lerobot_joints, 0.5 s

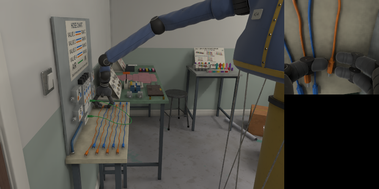R joints 70 56 -103 64 -55 -10 116, 797 -738 5, 8 -20 -98, 95 -27 14, 13, tips 0 -19 158, 15 17 160, -15 17 160. Torso joints 915. Base. Camera 870 772 606, -22 -92 -32, -97 23 1
{"j1.pos": 70.2, "j2.pos": 56.0, "j3.pos": -103.3, "j4.pos": 63.5, "j5.pos": -55.0, "j6.pos": -10.4, "j7.pos": 116.0, "grip.pos": 9, "thumb_x.pos": 0.0, "thumb_y.pos": -18.8, "thumb_z.pos": 158.3, "index_x.pos": 15.2, "index_y.pos": 17.0, "index_z.pos": 159.6, "middle_x.pos": -15.2, "middle_y.pos": 17.2, "middle_z.pos": 160.0, "t1.pos": 914.8, "forward.pos": 0.0, "left.pos": 0.0, "turn_left.pos": 0.0}

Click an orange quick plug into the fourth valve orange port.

{"j1.pos": 70.2, "j2.pos": 56.2, "j3.pos": -103.1, "j4.pos": 63.9, "j5.pos": -55.2, "j6.pos": -10.7, "j7.pos": 116.0, "grip.pos": 9, "thumb_x.pos": 0.0, "thumb_y.pos": -18.4, "thumb_z.pos": 159.1, "index_x.pos": 15.2, "index_y.pos": 17.1, "index_z.pos": 160.3, "middle_x.pos": -15.2, "middle_y.pos": 17.7, "middle_z.pos": 160.0, "t1.pos": 914.6, "forward.pos": 0.0, "left.pos": 0.0, "turn_left.pos": 0.0}
